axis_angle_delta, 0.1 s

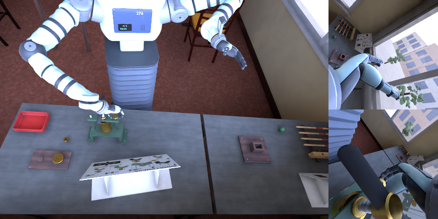R 440 -121 235, 0 -1 -100, -5 100 -1, 19, tips 14 23 104, 20 56 105, 4 56 105. L 455 362 617, 94 -28 17, -33 -88 35, 81, tips 13 10 103, 18 -89 104, 3 -89 105. Base. Camera 954 -74 1094, -52 21 -83, 18 98 13

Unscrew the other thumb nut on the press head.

right position: 0.1 0.0 -0.1; rotation: 0.02 0.02 1.00 25.9; gripper: 0.5; thumb: -0.1 1.7 -0.5; index: -0.1 -0.8 -0.2; middle: 0.0 -0.8 -0.3
left position: 0.1 -0.1 0.0
base: 0.0 0.0 0.0
